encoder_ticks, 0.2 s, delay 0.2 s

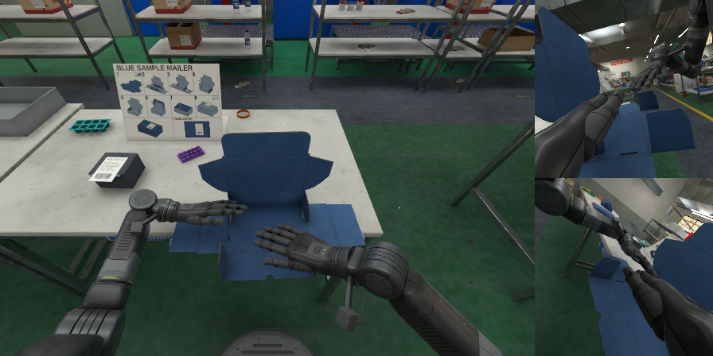R joints 0 36 -29 136 44 -59 -8, 286 -53 862, 9 28 -96, 53 80 28, 30, tips 56 104 74, 26 143 97, 4 154 102, -18 145 98, -40 123 85. L joints 21 18 -4 73 97 -99 -61, 387 133 833, -36 -63 -69, -28 78 -57, 30, tips 55 -104 74, 27 -143 97, 4 -153 102, -17 -142 102, -40 -122 85. Torso joints 313. Base. Head 0 46. Camera 80 -1 1404, 68 0 -73, 0 -100 0
2052,2455,1713,3593,2547,1372,1962,30,56,104,74,26,143,97,4,154,102,-18,145,98,-40,123,85,2287,2256,1998,2881,3151,926,1349,30,55,-104,74,27,-143,97,4,-153,102,-17,-142,102,-40,-122,85,313,0,0,2048,2049,2571

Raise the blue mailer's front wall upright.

2032,2540,1686,3565,2818,1456,1766,29,56,104,74,26,143,97,4,153,102,-18,145,98,-40,123,85,2279,2257,1989,2867,3140,925,1375,29,55,-104,74,27,-143,97,4,-152,102,-17,-145,98,-48,-110,95,313,0,0,2048,2050,2570
